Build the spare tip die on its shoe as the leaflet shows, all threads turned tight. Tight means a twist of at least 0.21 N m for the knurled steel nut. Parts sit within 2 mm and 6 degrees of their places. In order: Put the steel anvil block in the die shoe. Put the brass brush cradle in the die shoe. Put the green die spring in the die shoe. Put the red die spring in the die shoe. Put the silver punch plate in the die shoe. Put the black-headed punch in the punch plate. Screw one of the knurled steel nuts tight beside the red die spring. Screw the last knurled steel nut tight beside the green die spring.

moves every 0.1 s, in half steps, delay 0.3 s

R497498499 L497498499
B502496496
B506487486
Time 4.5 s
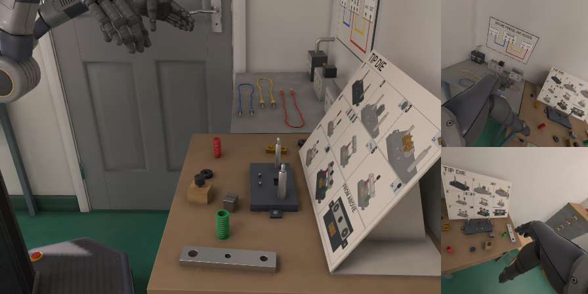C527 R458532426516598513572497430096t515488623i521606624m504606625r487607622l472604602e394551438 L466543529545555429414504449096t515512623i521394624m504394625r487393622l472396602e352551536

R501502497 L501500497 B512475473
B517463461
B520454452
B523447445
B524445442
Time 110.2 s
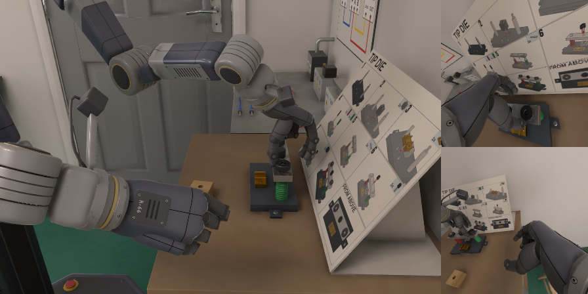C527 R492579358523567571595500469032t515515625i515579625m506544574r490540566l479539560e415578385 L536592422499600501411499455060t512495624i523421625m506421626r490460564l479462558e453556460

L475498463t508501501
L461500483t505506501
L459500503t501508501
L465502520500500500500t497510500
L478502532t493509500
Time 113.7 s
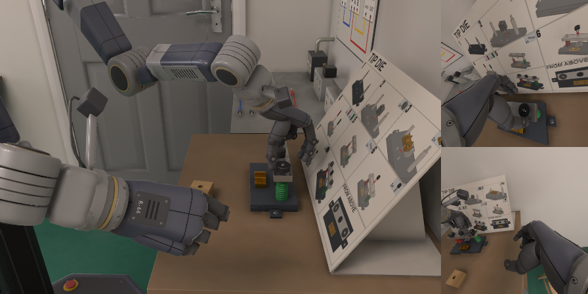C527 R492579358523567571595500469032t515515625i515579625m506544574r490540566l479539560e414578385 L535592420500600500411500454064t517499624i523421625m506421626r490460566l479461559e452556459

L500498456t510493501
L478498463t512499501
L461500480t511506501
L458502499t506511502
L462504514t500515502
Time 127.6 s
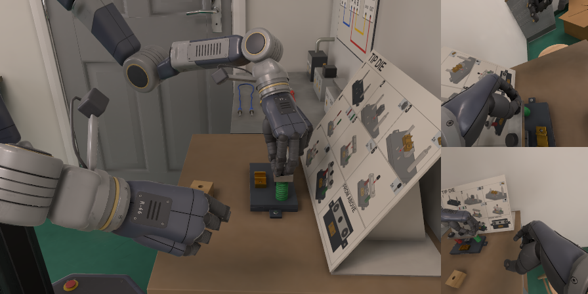C527 R493579357523567571595500469032t515515625i515579625m506544574r490540566l479539560e415578385 L527593410499600496465503594000t523454620i524447626m509443624r490457556l478458551e456559475

Lt490532505m500487501l500501503
Lt488530504m500494501
Lt495511501m500499500l500500502
Lt500499500m500501500l501500502
Lt501495501i499500500
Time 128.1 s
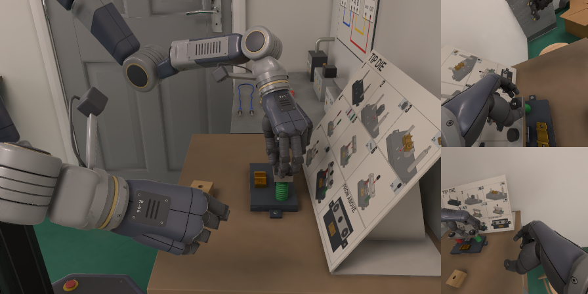C527 R492579358523567571595500469032t515515625i515579625m506544574r490540566l479539560e415578385 L528592413500600497464503593039t516481624i524427626m506426625r490460565l478461557e456559475

Lt502494501l500500502
Lt502495500l500500501
Lt502495500
Lt501496500
hold
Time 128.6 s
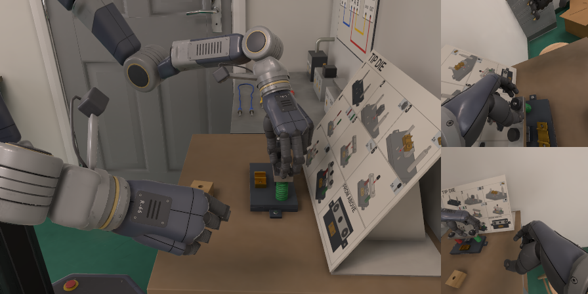C527 R492579358523567571595500469032t515515625i515579625m506544574r490540566l479539560e415578385 L528592413500600497464503593041t514482625i523426626m506426625r490460566l479461559e456559475

L504498507499500499500
L510496515498498496500t501498499
L510496515498486496500
L503496508499468499500t500501500
L497498503500458500500t499502500
L497498500500454500500
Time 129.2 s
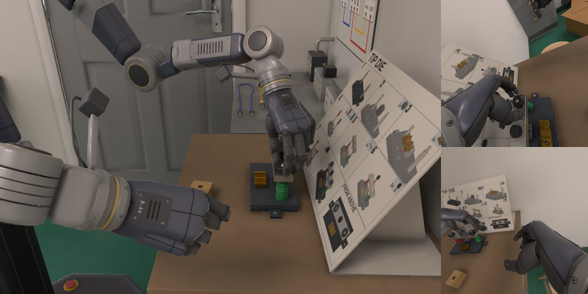C527 R493579358523567571595500469032t515515625i515579625m506544574r490540566l479539560e415578385 L530592414502600497462504593036t516477624i523426626m506426625r490460566l479461559e456559476

L497498500500454500500
L497498500500456500500
L499498501499468499500
hold
hold
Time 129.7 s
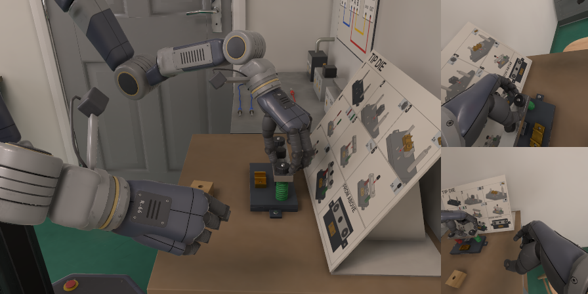C527 R492579358523567571595500469032t515515625i515579625m506544574r490540566l479539560e415578385 L530592415503600497429504570038t515479624i523426626m506426625r490460566l479461559e450564476

hold
hold
L497500500500486500500t500499500i500502500m500501500
L497500497500472500500t500496500i500506500m500505500
L496500496500468500500
L496500499500468500500t500496500i500506500m500505500
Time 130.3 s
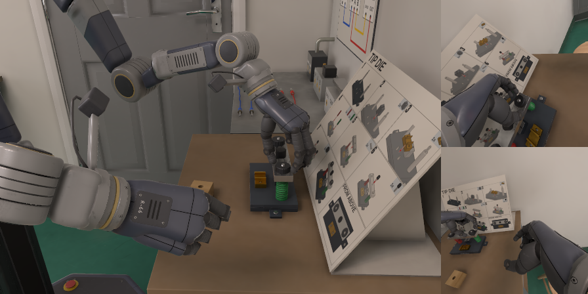C527 R493579358523567571595500469032t515515625i515579625m506544574r490540566l479539560e415578385 L530592415503600497421504562038t515479624i523426626m506427625r490460566l479461559e448565475

L496502499500468500500t500497500i500506500m500505500
L497500497500470500500t500497500i500506500m500505500
L499500499500482500500t500501500i500500499m500505500
Lm500502500
Lt502485497i499509498m500505498r500500499l500500499
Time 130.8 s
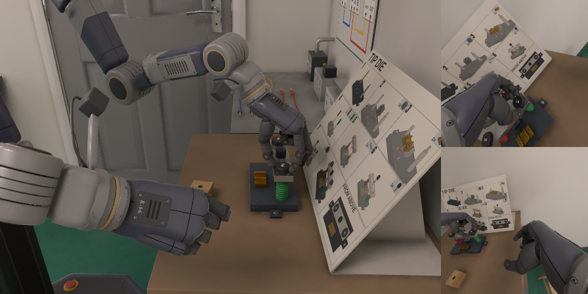C527 R493579358523567571595500469032t515515625i515579625m506544574r490540566l479539560e415578385 L530592414504600498407504535026t515475624i524434626m506434625r490460566l479461559e446566472

Lt504471491i498516496m499511495r500500497l500500497
Li498515496m499511495l501500497
Lt504472491i498515495m499512495r500500497l501499497
Lt504472490i498516495r500500497l501499497
hold
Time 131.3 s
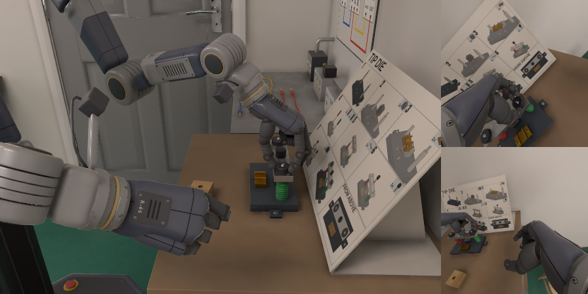C527 R493579358523567571595500469032t515515625i515579625m506544574r490540566l479539560e415578385 L530592414504600498405504530022t514474624i524436626m506437625r490460564l479461557e446566471

Lr500500497l500500498
L497500500t504470489i497517494l500500498
Lt504469488i496518493m500512494r499499497
Lt504465486i496520493m500514494l500499498
Lt505463484i496521492m500515493
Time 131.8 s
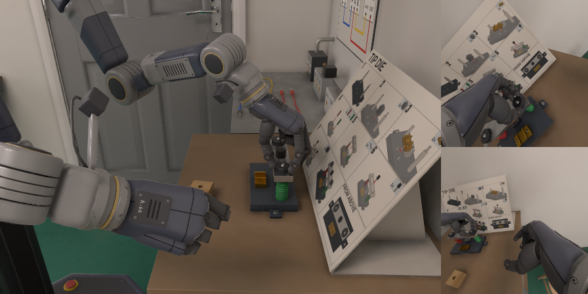C527 R493579358523567571595500469032t515515625i515579625m506544574r490540566l479539560e415578385 L530592414504600498405504530021t514473624i525436626m505438625r491460559l479460554e446566471

Lr500499499l500499499
L499500499500508500500l500499499
L500500500500522500500i496522491r500499499
L500500500500532500500
L499500499501536499500
L497500500501536499500
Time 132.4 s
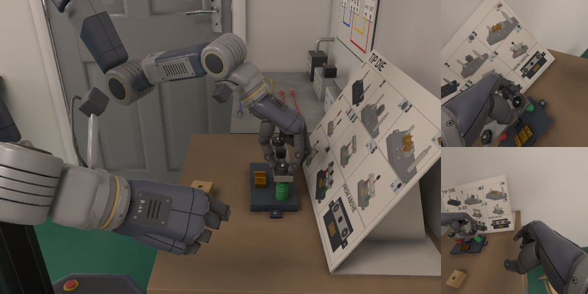C527 R493579358523567571595500469032t515515625i515579625m506544574r490540566l479539560e415578385 L530592414504600498406504535021t515473624i524436626m506438625r490458557l478459551e446566471

L496500499500536500500t500463484m500512494r500499500
L497500497500536500500
L496500499500536500500t495464484
L494500497500536500500
L494500497500536500500t493464484i497525490
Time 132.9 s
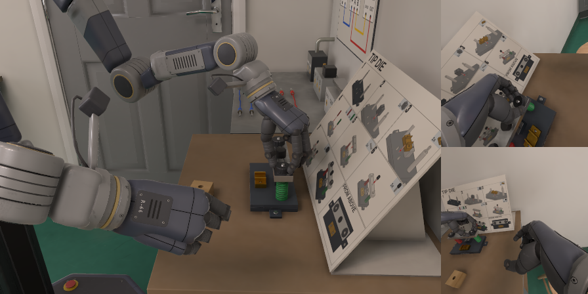C527 R493579358523567571595500469032t515515625i515579625m506544574r490540566l479539560e415578385 L530592414503600498422504562020t522473624i523435626m505440624r490457556l478458551e448565474

L493500496499538501500
L493500496499538501500t492465484m501509495
L491500495500532500500
L489498495500522500500t508472489i499529489m500509497
L483500501501516501500t511487495i500522492m499510496
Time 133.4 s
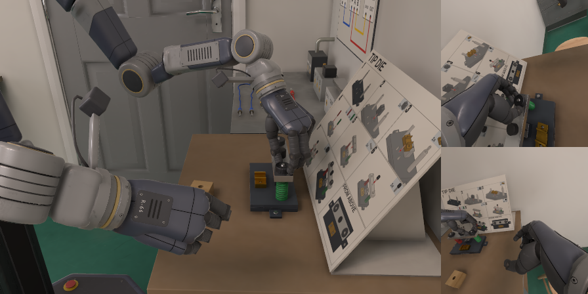C527 R493579358523567571595500469032t515515625i515579625m506544574r490540566l479539560e415578385 L531592415503600497446504584016t512469623i520434626m505443623r490457556l478458551e452563476

L483500506501514501500t511487495i498521492m499513494
L486504512501514501500t511486494i495519493m499515493
L491506513502512504500i495519492m499517492
L498510514503516503500t508488495i494515495m499516493
L500512514503526503500t508490495i496512495l500500501
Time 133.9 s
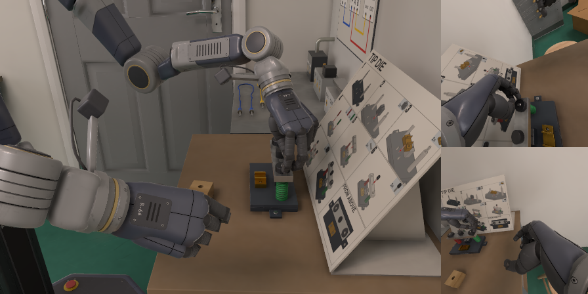C527 R492579357523567571595500469032t515515625i515579625m506544574r490540566l479539560e414578385 L531591412503600496462505592000t509448616i526445624m506443624r490457556l478458551e456560476

L502514515501524501500t508489495i496513495m499517492
Lt508487493i496514494m501517491
L501514517t506486492i496514493
L500500503500500500500t505487493
L497500503t505488493i496515493m503514492
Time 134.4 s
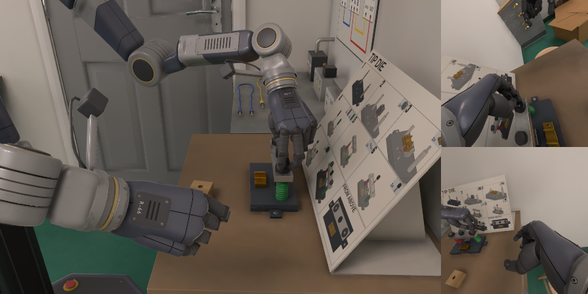C527 R492579357523567571595500469032t515515625i515579625m506544574r490540566l479539560e414578385 L529591411501600494479506598000t513447617i522449624m501447624r490457556l478458551e460556475

Lt505488492i498514493
Li497513494
Lt503489491i498513494m500514491l500500499
Lt503489491
L495490509501498501500t500497495i500506498m500508494r500500501l500500501
